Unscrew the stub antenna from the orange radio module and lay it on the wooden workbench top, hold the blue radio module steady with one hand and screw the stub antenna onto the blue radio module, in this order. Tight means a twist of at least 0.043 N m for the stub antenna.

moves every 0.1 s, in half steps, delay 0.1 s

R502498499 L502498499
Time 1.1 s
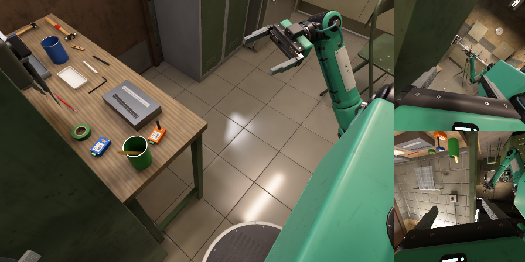C557 R532605377412507453547513413110e623668353 L448589252544507590582457463110e460666176

B500498502
B499493506
B497485511
B496478517
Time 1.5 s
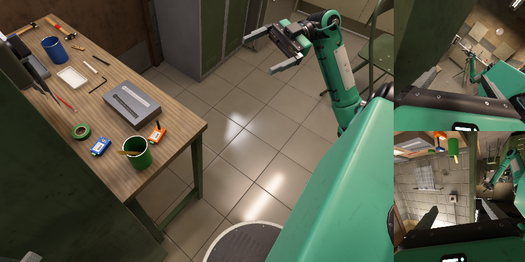C557 R531605377413507452549513414110e623668355 L449590252543507590582456464110e461666176

B495471523
B494464528
R502500500 B493458533
B493452538
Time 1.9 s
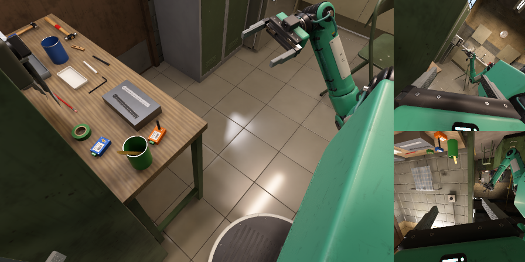C557 R532605385416507446555513417110e625668367 L459590253536507593585456470110e476666178

B492447542
B491443546
B491439549
B491435551
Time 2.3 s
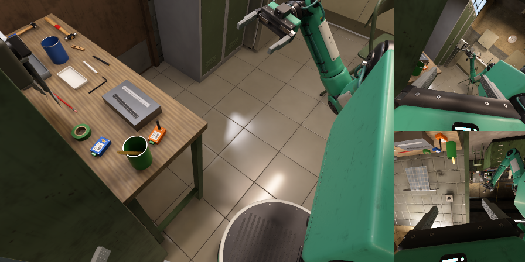C557 R531605397424507435565513426110e625668391 L477589257523507597588456482110e501666184

B491432553
B490431555
B490430555
B490430555
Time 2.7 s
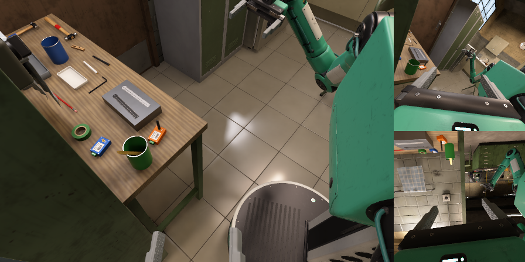C557 R528605412436507423577513437110e621668421 L497589266507507600590456497110e533666197

B490430555
L500500500 B490432554
B491434552
B491437550
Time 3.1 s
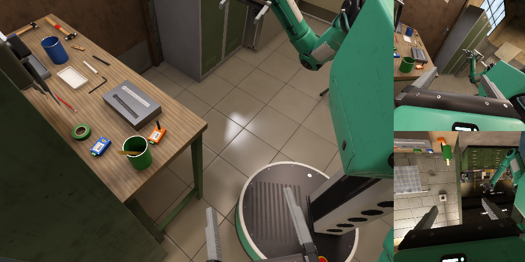C557 R522605427450507414586513451110e613668452 L516589277490507599589457512110e563666216

B491441547
B492445543
B493450539
B493456535
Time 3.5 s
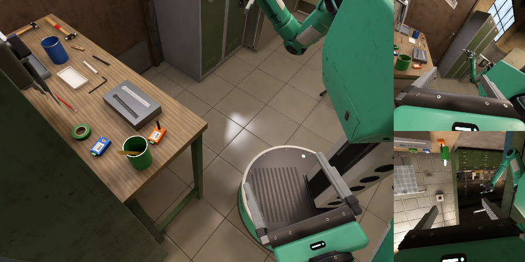C557 R515605439462507408592513464110e601668476 L530589290476507597587457524110e586666236

B494462531
B495468526
B496475520
B497482514
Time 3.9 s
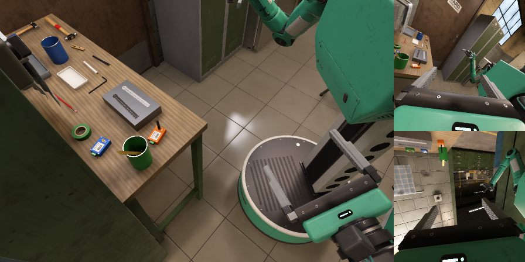C557 R510605445471507405595513472110e591668492 L538589298468507594584456532110e600666251

B498490508
hold
hold
hold
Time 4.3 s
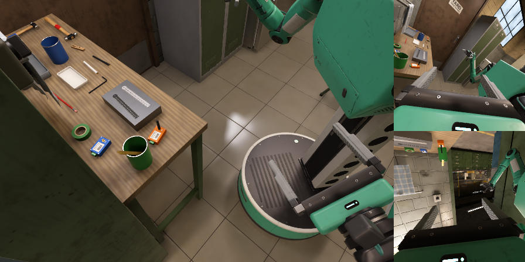C557 R509605447473507404596513474110e588668496 L540589300466507594583456534110e603666256

hold
hold
R502500499498502491500 L501500502495500505500
R501502494499502479500 L499504504484502513500
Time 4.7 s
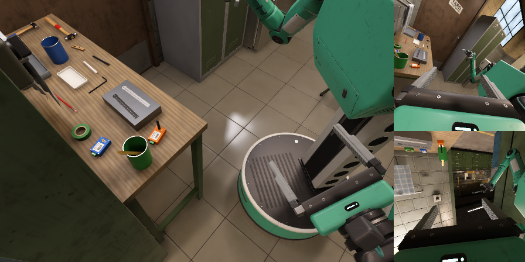C557 R509605446473507404596512474110e588668496 L540590300466507594584457534110e603666255

R499510487498506460500 L492508508471506524500
R495516480494510441486 L484514515460510535467
R494526468493512430500 L474520522453512540500
R491534454493514428475 L465526533449516541460
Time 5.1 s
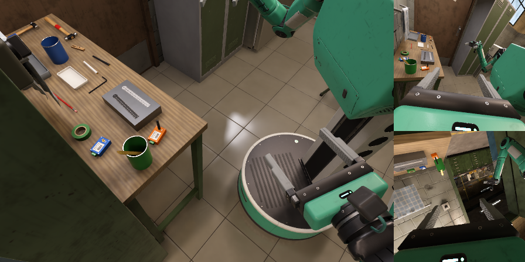C557 R508608443471514405592477469096e592664501 L537592302468522592592484536085e598663252

R487544443492518426500 L454532542446520542460
R484552432490520423500 L443536548446524542474e425468496
R480556425490522423500e478466532 L435538554449528541500e429458488
R475558419492524426500e460470527 L429542561449532539500e435448482
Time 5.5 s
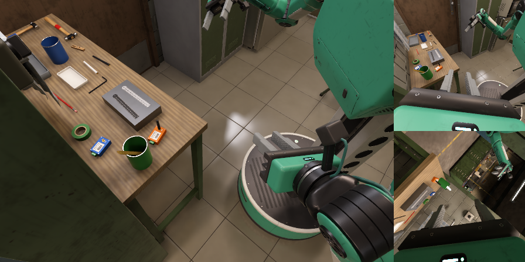C557 R504618429470524408560430462075e594656510 L525600312471548583595526518030e584656249

R470560414492526426500e442476517 L424548566450534537500e419454501
R464562413492528426500e426490500 L419550570450538535500e406460522
R459562416491532428500e419512476 L414552573453542532500e407448518
R456560419491534430500e420534449 L414552573454544528500e408448529
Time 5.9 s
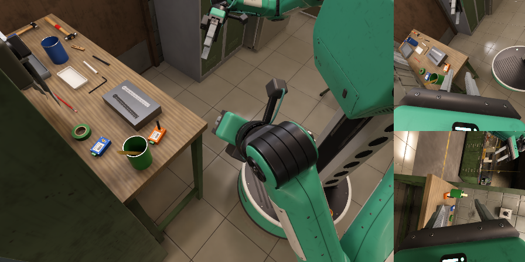C557 R496633410469536412504408461075e581651513 L508611327477569568583550477030e566645249

R452554420490534432500 L414554571454546526500e408458547
R449552423490534434500 L414552573457548524500e410442546
R444550426490538434500 L416554572458550520500e413436552
R441548430490540432500 L417554570456554518500
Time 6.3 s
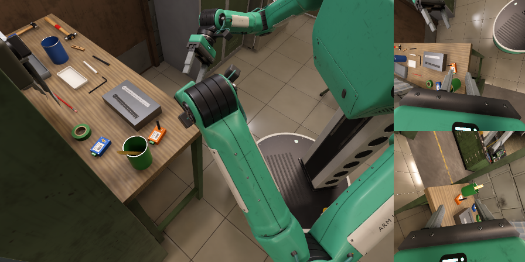C557 R485645393467545417449418476075e565660499 L488623343484586549557549434030e546633257

R441542438490542434500 L421552567459556515500
R441540446489544435500 L427550560460558511500
R445538449489546437500 L436548556462560505500e436440581
R450536454491548438500 L442546550462560503500e443432581
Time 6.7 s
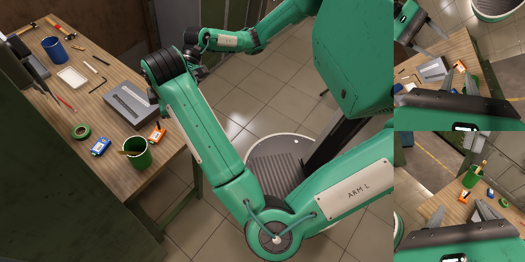C557 R471655380467555423412453505075e554669478 L471635357492596526517527405030e529621273

R456534460492546442500 L451542539467556500500e455446580
R461532466491540452500 L461538532472550497500e467462576
R470530472492530465500 L471534524480536497500
R479524478496520476500 L479528517488524499500
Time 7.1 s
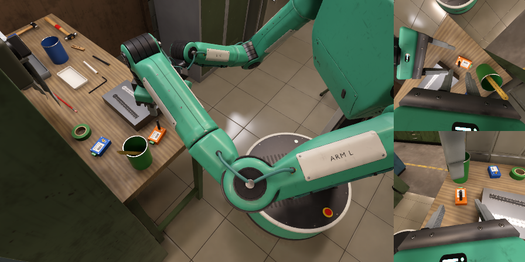C557 R462663372467563429407493537075e548673460 L461645365499600504477504403030e519610290

R488518483499512489500 L489518510494512500500
R495510488500504498500 L497508505
R499504496 L501504502500500500500
hold
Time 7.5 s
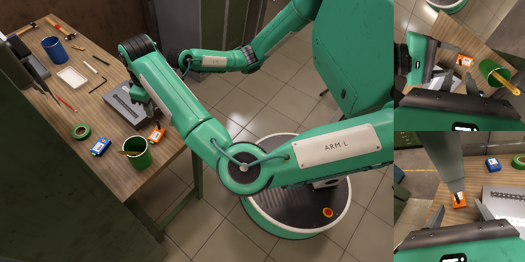C557 R459667369467564431410500543075e547673454 L458648367500600500470500405030e518608297

hold
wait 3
R504496499 L505496497
hold
L504496499
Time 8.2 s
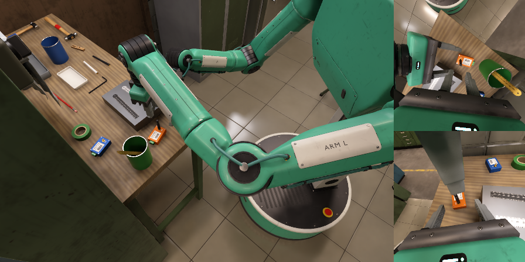C557 R459667369467564431410500543075e547673454 L458649367500600500470500405030e518608297

R502498499
hold
hold
R501500496 L502498499500506500500
R500502494500500500484 L502498499500512500500
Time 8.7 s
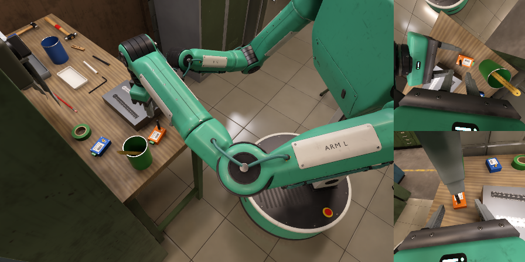C557 R459667369467564431410500543075e547673454 L458648367500600500469500405030e518608297

R497508489 L502498499500516500500
R496514484500498500490 L502498499500518500500
R498518485 L502498499500518500500
R499520487 L500498498500514500500e498488500
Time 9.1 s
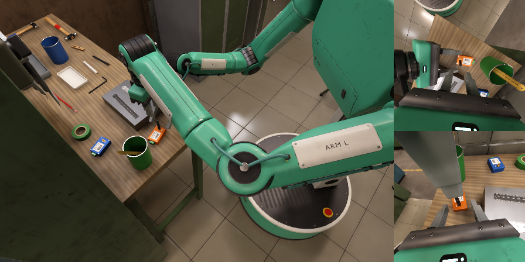C557 R458670366468564431410500543056e546674452 L459648367500600500458500409030e518608296

R500520492 L502496500500508500500
R499518496
R501512496
R502506499
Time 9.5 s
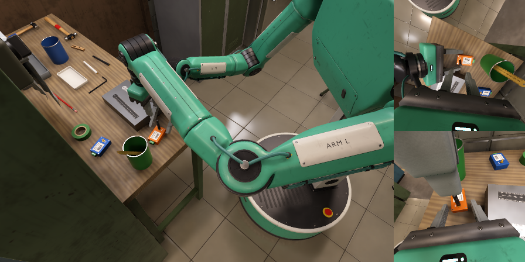C557 R457674365468564431409500542056e547674451 L459648367500600500453500412030e517606296

R502502499
L502498499
R502498499500500500474
R502498500
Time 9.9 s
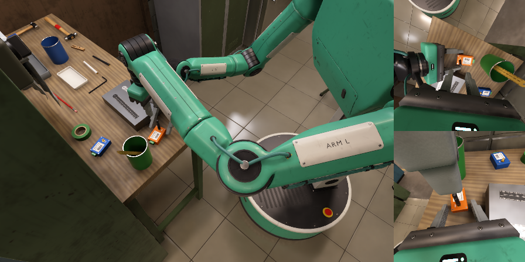C557 R457675364468564431409500543056e548674451 L459648367500600500453500412030e517606296

hold
hold
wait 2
L502506499
L503516497500500502493
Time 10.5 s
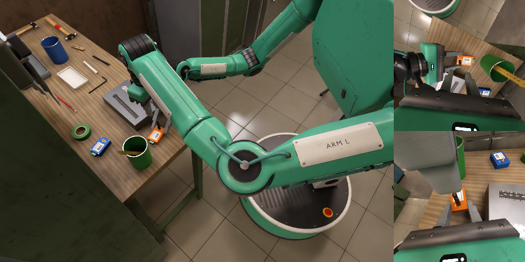C557 R457675365468564431409500542039e548674451 L458648367500600500453500412030e517606296

L505530495
L507538496
L505542497
L505542497
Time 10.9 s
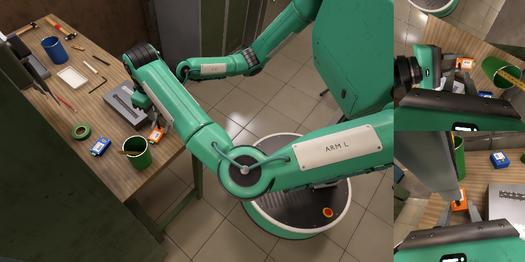C557 R457675365468564431409500543039e548674451 L459656366500600500453500412023e518609295

L504536499
L502528500
L502518500
L502510499502500500477
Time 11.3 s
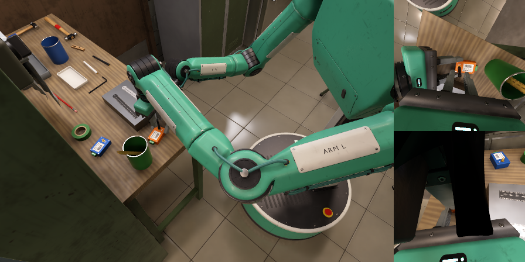C557 R457675365468564431409500543039e548674451 L459664366500600500453500412023e519613295

L502504499
hold
hold
L502498500500494500500
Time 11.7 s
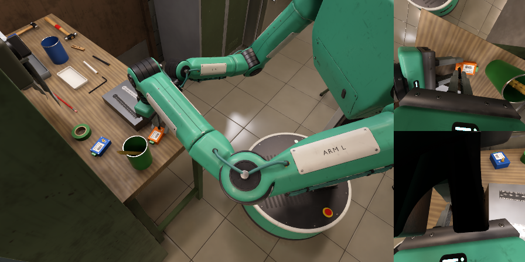C557 R457675365468564431409500543039e548674451 L459665366500600500453500412007e519614294

L502498500500454502500
L502498500500412502500e504518509
L502498500502394500500
L504498501502392500500
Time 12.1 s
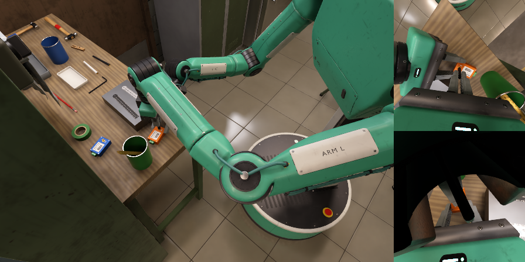C557 R457675365468564430409500542039e548674451 L459665366500600500496500400007e520615295

L504498501501392502500
L504498501501392502500e507526512
L502498500501392502500
L502500500501392502500
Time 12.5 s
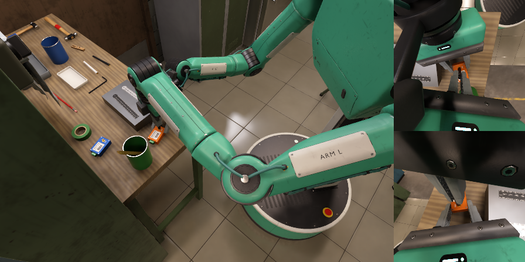C557 R457675365467564431410500543039e548674451 L459664366500600499571500429007e521620297

L504500501503390503500
L503498503503390503500e509528515
L501498502501392502500
L501500502501392502500
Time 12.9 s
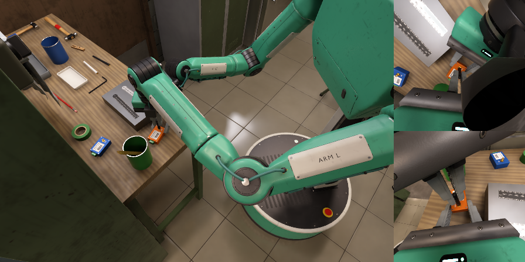C557 R457675365467564431410500543039e548674451 L459664366500600500600500505007e523625299

L501500502501392502500e506512508
L502500500501392502500
L502500500501392504500e500500500
L501498502501390504500
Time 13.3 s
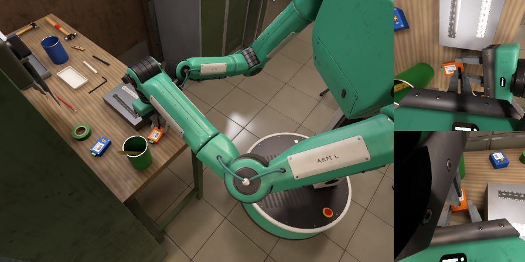C557 R457675365467564431410500543039e548674451 L460664366501600500564500577007e524628301

L500500500501390502500e500500502
L500500500501392502500e500498500
L500500500501392504500e500498498
L500498500501392504500e500500502
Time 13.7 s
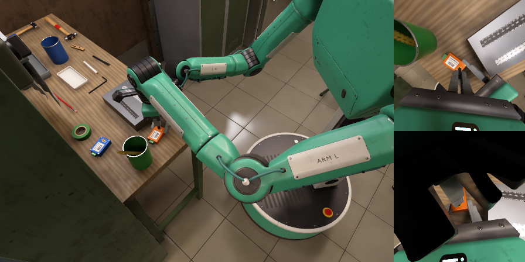C557 R457675365467564431410500543039e548674451 L460664366501600500487500599007e524628301

L500498500501392504500e500498500
L500500500501390502500e500500502
L500498500501390502500e498498501
L502498499500392502500e500500502
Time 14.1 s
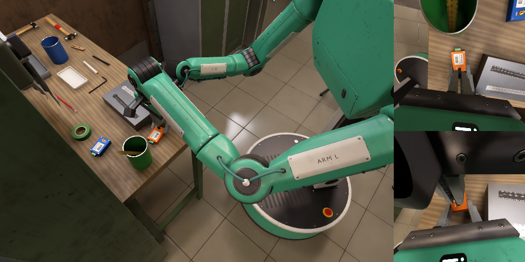C557 R457675365467564431410500543039e548674451 L459664366500600500418500557007e524628301

L502500499500392502500
R502498499 L502500500501398502500
L502500500500438502500
L502500500500478502500
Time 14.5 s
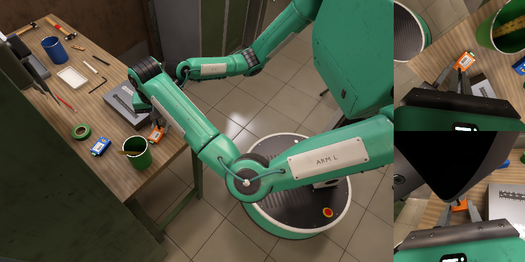C557 R457675365467564430409500543039e548674451 L459664366500600500401500485007e524630302

hold
hold
L502500499500502500514
L502500499500502500509
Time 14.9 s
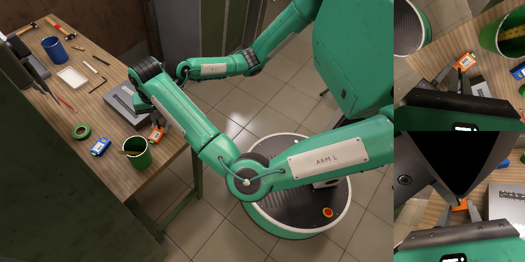C557 R457675365467564430410500543039e548674451 L459664366500600500402500480007e525631303

hold
hold
hold
hold
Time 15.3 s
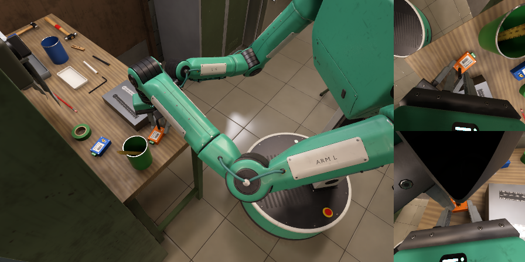C557 R457675364468564431409500542039e548674451 L459665366500600500402500481016e525631303

L502496500500508500500
L502496500500548500500
L500498498500592500500
L501498496500612500500
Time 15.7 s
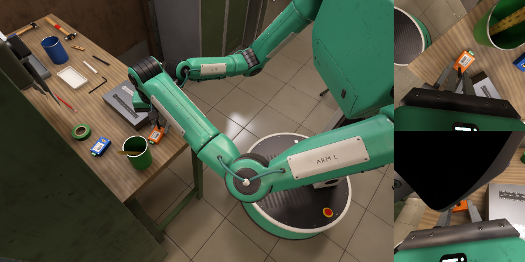C557 R457675364468564431409500542039e548674451 L459664366499600500400499506016e524629302

L502498499499614498500
L502498500499614498500
L502498500500616500500
L502498499500616500500e494482492
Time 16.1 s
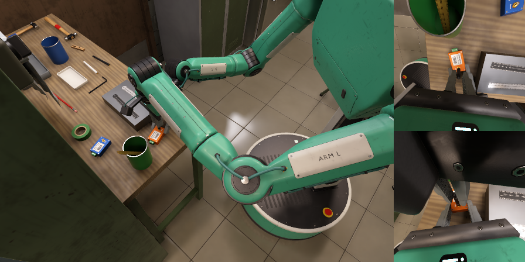C557 R457675364468564431409500543039e548674451 L459665366500600500441500581016e522623298

L502496499499616498500
L502498499499614498500
L502496499500614500500
L502496499500616500500
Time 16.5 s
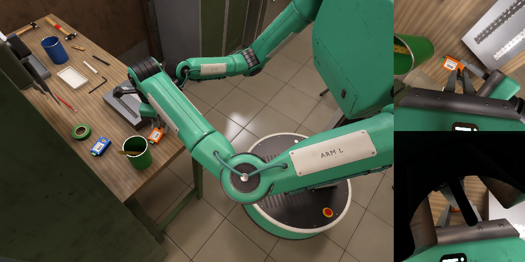C557 R457675364468564431409500542039e548674451 L459665366500600500525500597016e521618296

L500498498498616500500
L502498500498614500500e496486501
L502498500499614498500
L502498499499616498500
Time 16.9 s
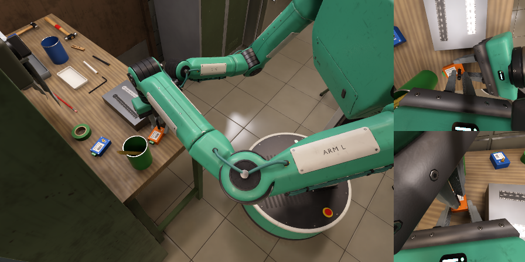C557 R457675364468564431409500542039e548674451 L459665366499600500590501543016e519614295

L502496499500616498500
L502498500500616500500
L502498500498616500500e498490501
L502498499498614500500
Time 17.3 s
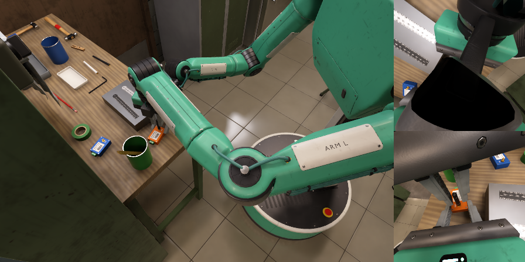C557 R457675364468564431409500543039e548674451 L459665366499600500590501457016e519609294

L502498499499614498500
L500496498499616498500
L502496500498608500491
L502498500500566500500
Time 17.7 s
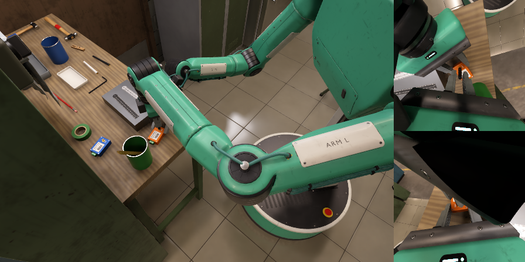C557 R457675364468564431409500542039e548674451 L459664366500600500525500403016e518606293

L502498500500522500500
hold
L502498500500492500500
L502498500502452500500
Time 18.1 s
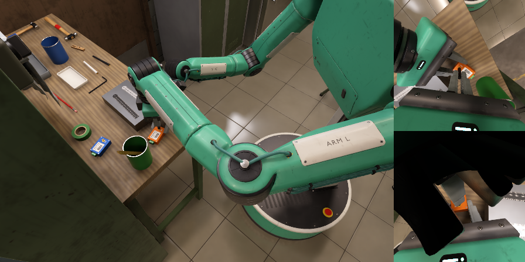C557 R457675365468564430410500543039e548674451 L459664366500600500507500400008e518605293

L502498500501408502500
L502498500501386502500e502522509
L502498500502384500500
L502498500504384501500
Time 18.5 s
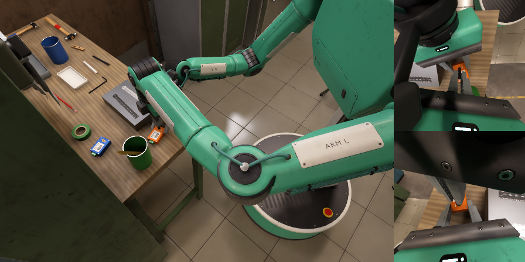C557 R457675365468564431410500543039e548674451 L459664366500600499568500427008e518608293

L502498500503384503500
L502498500501382502500
L501498502501382502500
L501498502503384503500
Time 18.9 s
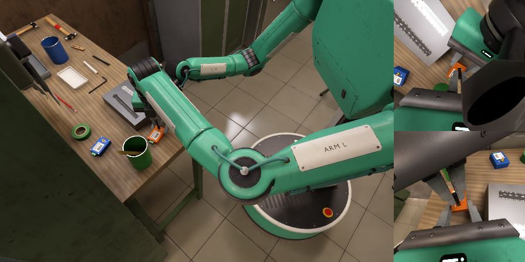C557 R457675365467564431410500543039e548674451 L459664366500600499600500506008e519611294

L501498502503384503500e504522507
L502498500501384502500
L502498500501384502500
L501500502501384502500
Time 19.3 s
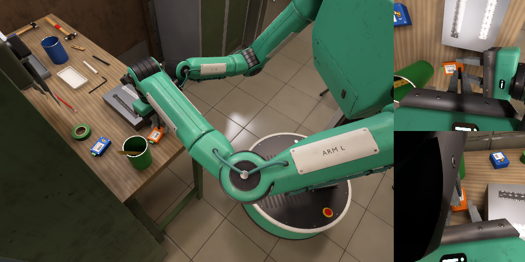C557 R457675365467564431410500543039e548674451 L459664366500600500559500581008e520615295

L501500502501384502500e507528512
L502500500501384504500
L502500500501382502500
L502500500503382503500
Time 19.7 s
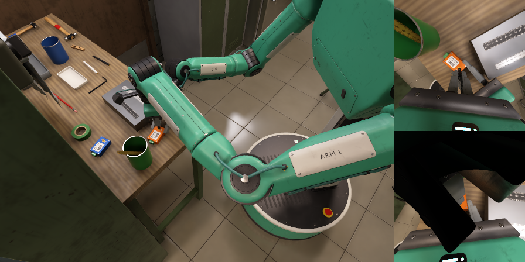C557 R457675365467564431410500543039e548675451 L460664366500600499476501597008e521620297

L502500500501384502500
L502500500501384502500e510530519
L502500500501384502500
L502500500501384502500
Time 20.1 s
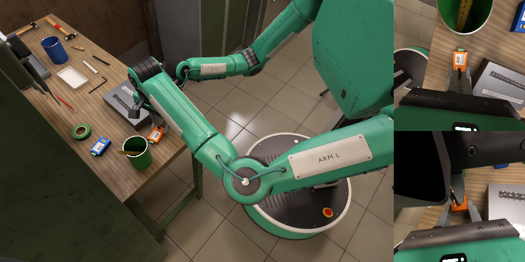C557 R457675365467564431410500543039e548674451 L459664366500600500410500543008e523625299

L502500500502392500500
L502500500502432500500
hold
hold
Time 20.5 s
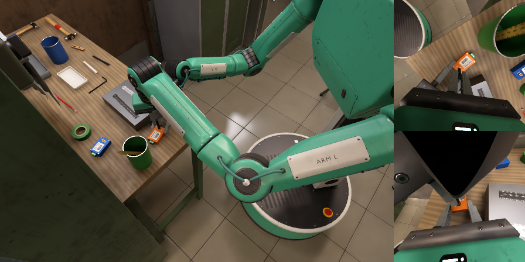C557 R457675365468564431410500543039e548674451 L459664366500600500402500482008e524629302

hold
L502500500502500500508
hold
hold
hold
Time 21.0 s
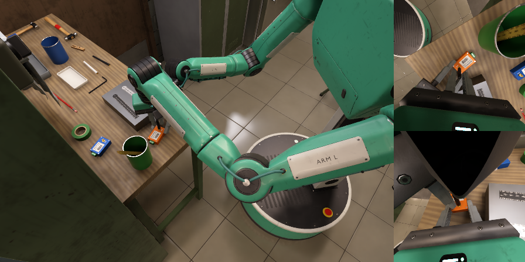C557 R457675364468564431409500542039e548674451 L459664366500600500402500481016e524630302

L502498499500526500500
L502498499498572500500
L502496499498604500500
L502496500500614500500
